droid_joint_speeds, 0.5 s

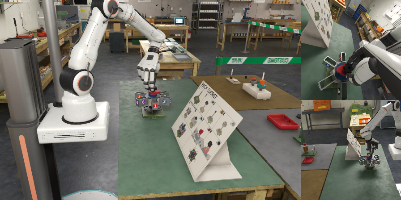R joints -43 25 96 -51 116 124, 427 255 1028, 0 0 -100, -44 -90 0, 29, tips 16 40 175, 35 94 177, 8 87 175, -14 61 79, -31 59 72. Torso joints 569. Base. Camera 268 -1055 1489, 11 92 -38, 99 -11 1

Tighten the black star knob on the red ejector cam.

[-0.02, -0.02, 0.03, -0.03, -0.06, -0.05, 0.91, 0.003, 0.002, 0.000, -0.001, -0.003, 0.001, -0.001, 0.006, 0.002, 0.000, 0.000, 0.000, 0.000, 0.000, 0.000, 0.000, 0.000, 0.000, 0.002]
